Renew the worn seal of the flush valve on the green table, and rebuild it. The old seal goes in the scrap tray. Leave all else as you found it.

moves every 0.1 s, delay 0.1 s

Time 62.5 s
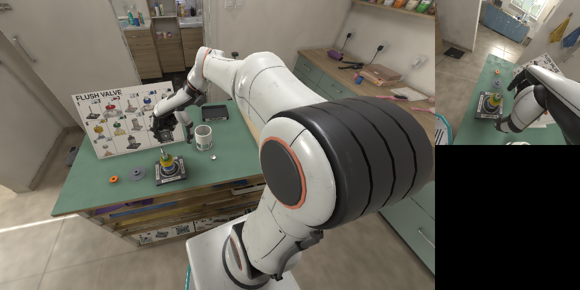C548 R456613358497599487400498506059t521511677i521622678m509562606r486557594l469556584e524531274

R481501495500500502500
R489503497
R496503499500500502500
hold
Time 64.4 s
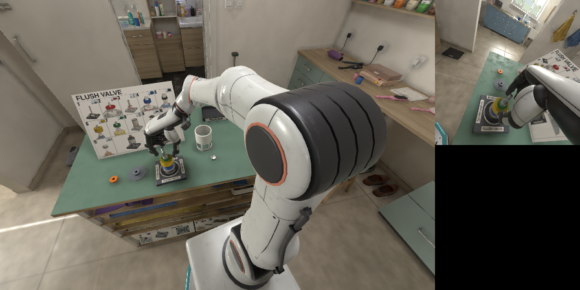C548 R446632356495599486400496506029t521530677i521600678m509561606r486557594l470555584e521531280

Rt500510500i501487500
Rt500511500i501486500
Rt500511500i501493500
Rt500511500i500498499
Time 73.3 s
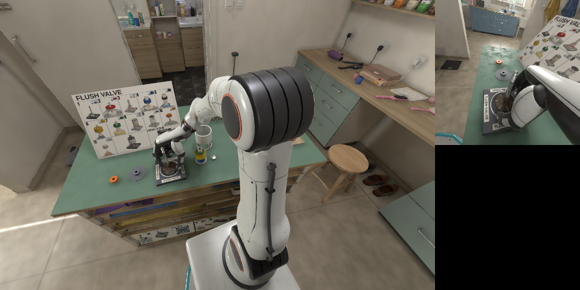C548 R446653356492593463403500523036t522527676i521607678m508562605r486558593l470556584e515535298

Rt500504500i500495500
Rt500501500i500499500
Rt500504499i500495499m500500499r500500499l500500499
Rt500508499i500492499m501500495r500500496l500500496
Rt500510499i501490499l501500496
Rt500511499m500500495r500500496l501501496
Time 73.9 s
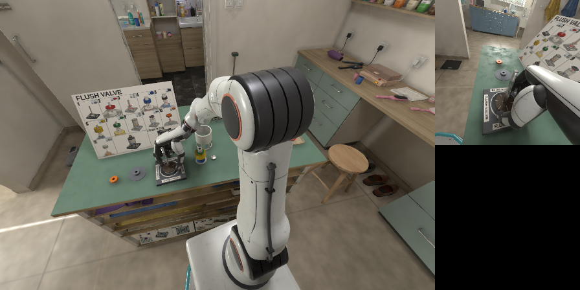C548 R446653356492593463403501523033t522528677i521604678m509562603r486558592l470556583e515535298

Rt500512498i501490498m500500496r500500496l501501496
R501498499m500500496r500500496
R500497499m500500496r500501496l500501497
R500495500m500500496r500501496l500501497
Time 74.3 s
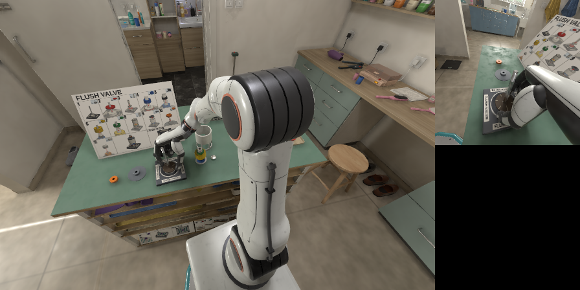C548 R446653356492593463403501523032t521529677i521604678m509562597r486557587l470557578e515535298

R501487500t501511498m500500496r499501496l500501497
R501477499m500500496r499501496l500501497
R501465499
R501455499m500502498r500502498l500501498
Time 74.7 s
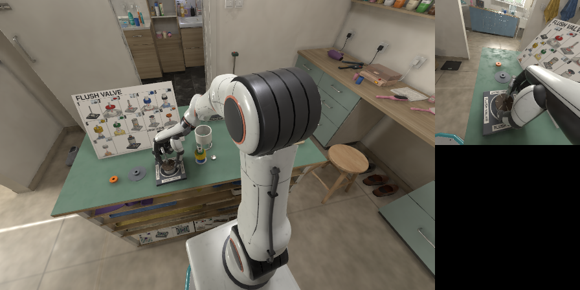C548 R446647356492593463403500523031t521530676i521603678m509562592r486558582l469558574e516534295

R501448499
R501446499
R501445499
R505450501499500500500t500504500i501495500m500501499r499501499
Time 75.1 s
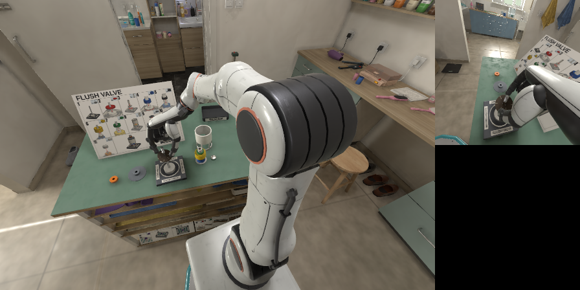C548 R446626356491593464403500524021t522537675i522597676m509564590r486560580l469559572e520532286

R519469510499502500500t499494502i499506502m500499503r500500502l501499503
R520491511499503500500t499498502i499502502m500498516r500497514l501496513
R510500506t499501501i499500501
Rt500505500i500496500
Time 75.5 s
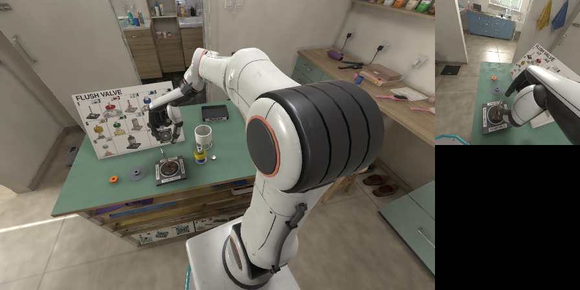C548 R451612359490593465404500526023t521536677i522598678m509562595r486559584l469557576e522532282

R500499499500500500500t500506500i500495500
R501499499t500505500i500495500
Rt500504500i500495500
Rt500504500i500495500
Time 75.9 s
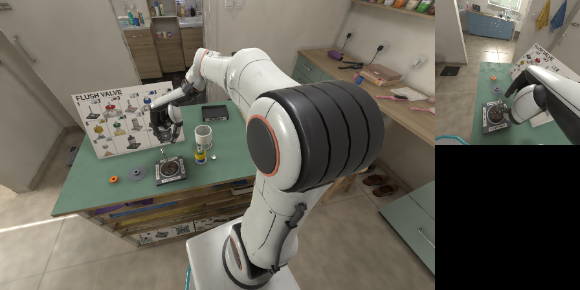C548 R452612359490593464404500527013t521542677i522593678m509562605r486557594l470555585e522532282

Rt500504500i500495500
Rt500504500i500495500
Rt500504500i501495500
Rt500504500i501495500
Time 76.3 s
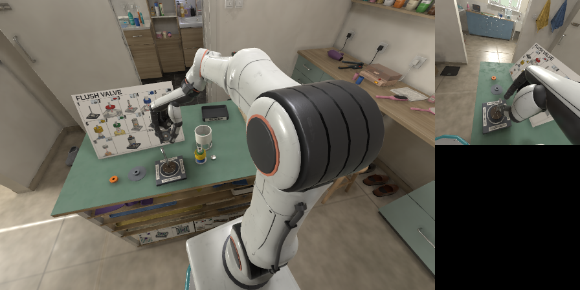C548 R452612359490593464404500527005t522547677i522587678m509562606r486557594l470555585e522532282

Rt500505500i501495500
Rt499505500i500495500
Rt499505500i500495500
Rt500505500i501495500
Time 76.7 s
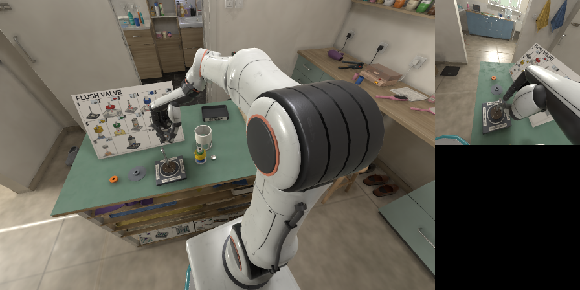C548 R452612359490593464404500527000t522552677i523581678m509562606r486557594l470555585e522532282

R500499499t500498500i500502500
R498499498t500491500i499509500
R495498497500499500500t500484500i498515500
R492498495500498500500t500482500i498518500
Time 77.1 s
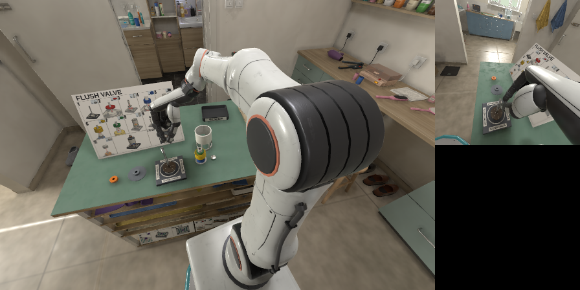C548 R451612359490593464404500527000t521553677i523580678m509562606r486557594l470555585e522532282

R490499493500498500500t500482500i499518500
R491504493t500482500i499518500
R493511495500499500500t500486500i500514500
R497524498
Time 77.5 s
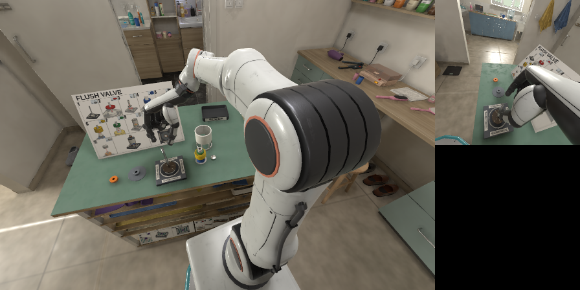C548 R447613357491593464403500524030t521531677i521603678m509562606r486557594l470555585e521532282

R500537500
R501543500
R501543500
R501543500
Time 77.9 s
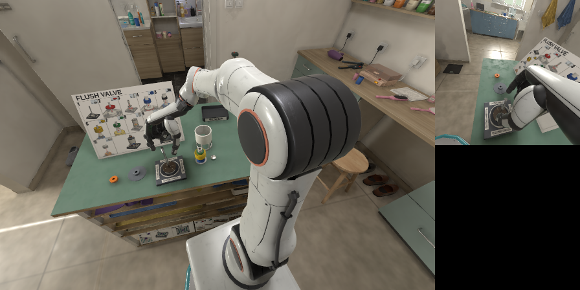C548 R446627356492593463403501523043t521522677i521611678m509562606r486557594l470555585e519532287

R501543500
R501538500
R502530500
R502521499
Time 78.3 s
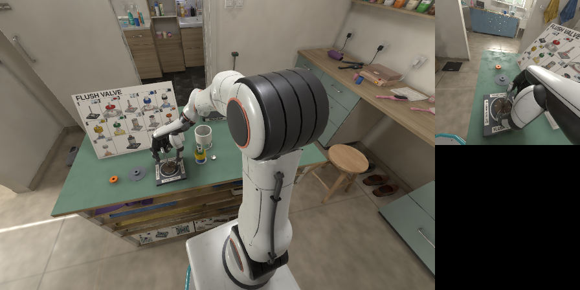C548 R446645356492592463403501523043t521522677i521611678m509562606r486557594l470555585e516534294

R501512500
R501505499
hold
hold
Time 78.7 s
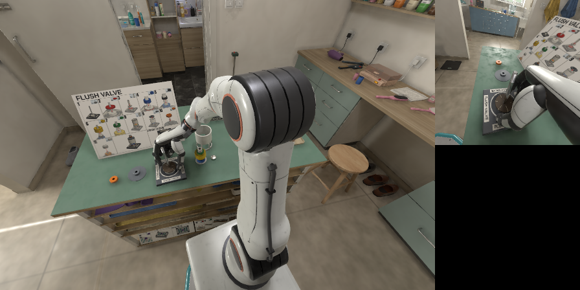C548 R446652356491593463403500523043t521522677i521611678m509562606r486557594l470555585e515535297

hold
R500500500t500505500i500497500
Rt500508500i500494500
R501500500
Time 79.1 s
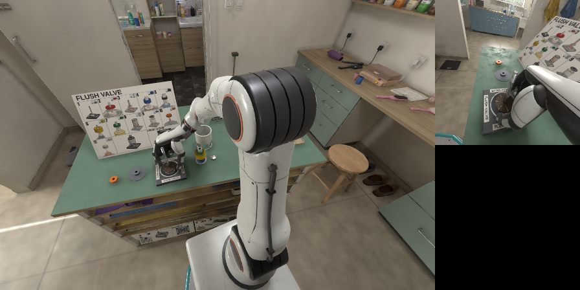C548 R446652356491593464403500524040t521524677i521610678m509562606r486557594l470555585e515535297

Rt500506500i500494500
Rt501505500i500494500
Rt500502499i500497499
Rt501505499i501493499m500500497r500500498l501501498
Rt501509498i501490498m500499495r500500496l501501496
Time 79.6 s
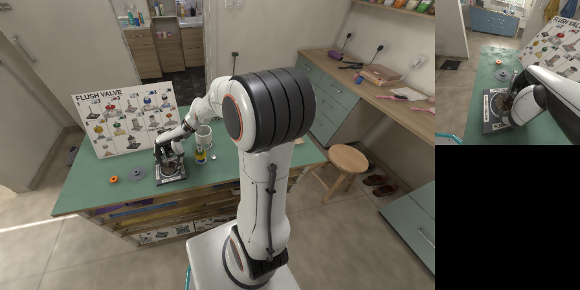C548 R446652356491593464403500524032t521530677i521605679m509562606r486557594l470555585e515535297

Rt501510498r500500496
Rt501511498i501490498m500500495r500500496l501501496
Rt500510498m500500495r500500496l501501496
Rr500500496
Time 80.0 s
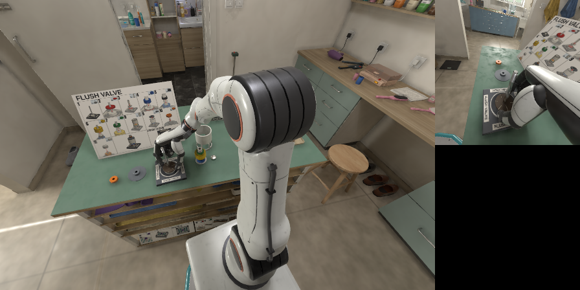C548 R446652356491593464403500524030t521530676i522604678m509561600r486557589l470556581e515535297

Rm500500496r500501496l500500497
Rm500500496r500501496l500500497
R501498499
R501497499m500501496r500501496l500501497
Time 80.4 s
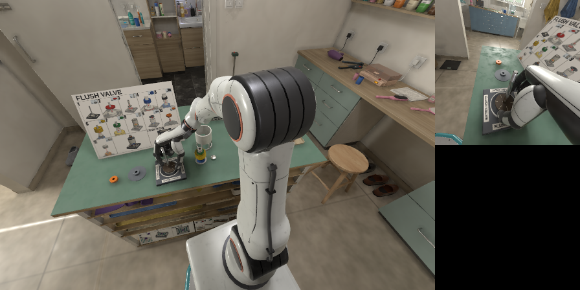C548 R446652356491593464403500524030t521530676i522604678m509561594r486558584l470557576e515535297

R501495499
R501488500
R501478500t501510499m500502498r499502498l500501498
R501465499
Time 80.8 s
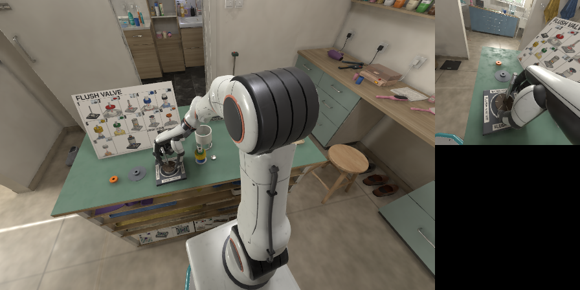C548 R446650356491593464403500524031t521531676i522604678m509562591r486559581l469558574e516534296

R501455499
R501449499
R501448499499499500500i501491499r500501500
R501446499t500504499i500495500
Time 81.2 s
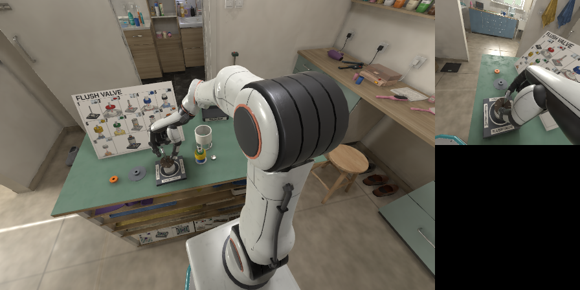C548 R446632356491593464403500524019t522539675i523595676m509564589r486560579l469559572e519532287

R503451501t500496502i499505502m500498516r500497514l501496513
R504471501t499499502i498501502
Rt500500501i499500501
R501500500t500505500i500495500
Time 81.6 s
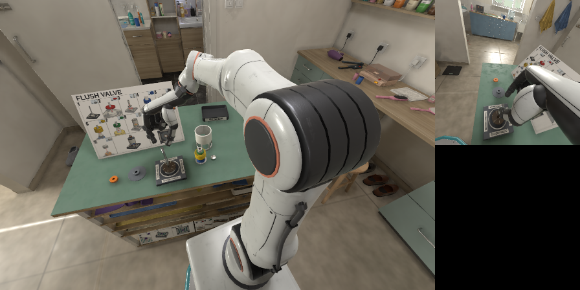C548 R447613357491593464403499523019t521538677i522597678m509562601r486557590l470555582e521532282

Rt500506500i500494500r500500501
R501499499500500500500i500495500
Rt500504500i500494500
Rt500505500i501494500
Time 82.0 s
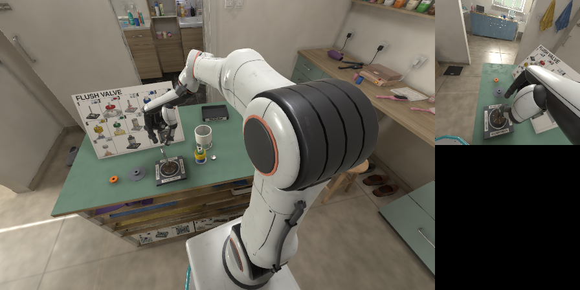C548 R447613357491593464403500523010t522544677i522590678m509562605r486557594l469555585e521532282

Rt500505500i501494500
Rt500505500i501494500
Rt499505500i500494500
Rt500502500i500497500
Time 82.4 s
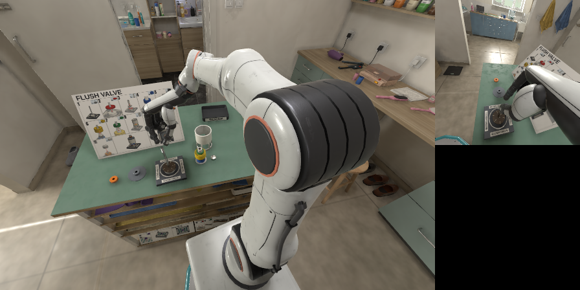C548 R447613357491593464403500523001t522550677i523583678m509562605r486557594l469555585e521532282

R500499499t500493500i499508500
R498498498t500486500i499515500
R498501497t500482500i499519500
R499508498t500482500i499518500
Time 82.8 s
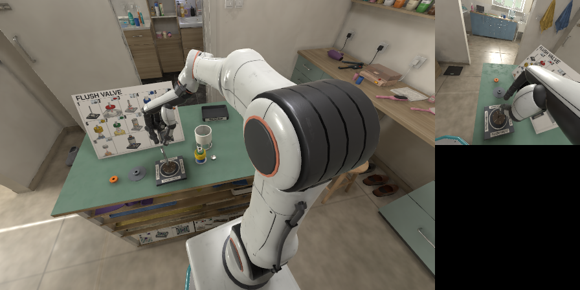C548 R446612356491593464403500523012t521543677i522590678m509562605r486557594l469555585e521532282

R500520499t500482500i499518500
R500533500
R500541500
R501544500
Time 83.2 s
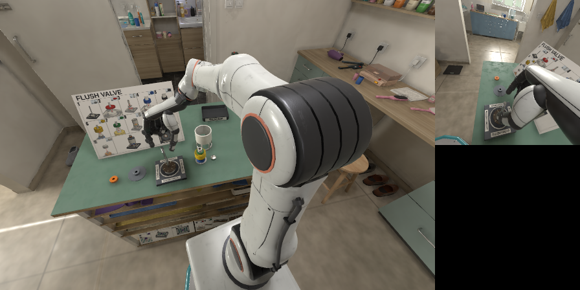C548 R446621356491593463403500523040t521524677i521610679m509562605r486557594l469555585e520532284

R501543500
R501543500
R501539499
R501532499
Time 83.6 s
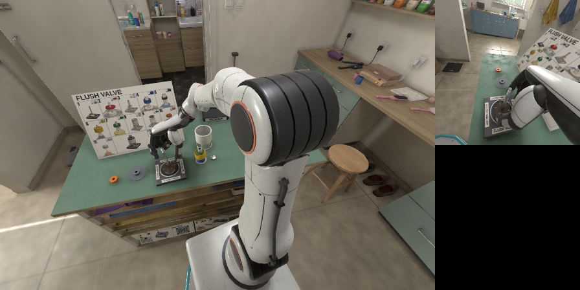C548 R446640356491592463403500523043t521522677i521611678m509562605r486557594l469555585e517533292

R501523500
R501514500
R501507499
hold
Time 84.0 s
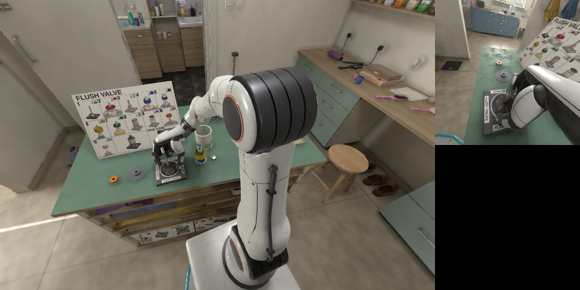C548 R446651356491592463403500523043t521522677i521611678m509562605r486557594l469555585e515535297

hold
Rt500503500i500498500
Rt500508500i500494500
R501500500
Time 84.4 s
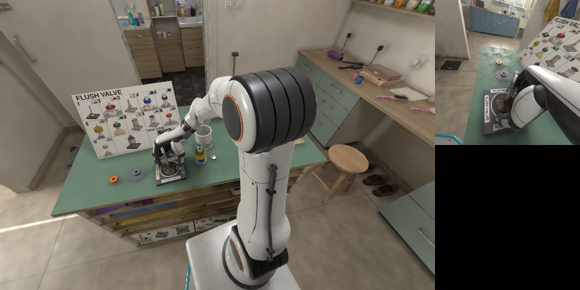C548 R446652356491593464403500523043t521522677i521611678m509562605r486557594l469555585e515535297

Rt500506500i500493500
Rt500505500i500493500
Rt500502499i501496499
Rt500507498i501492498m500500498r500500498l501501497
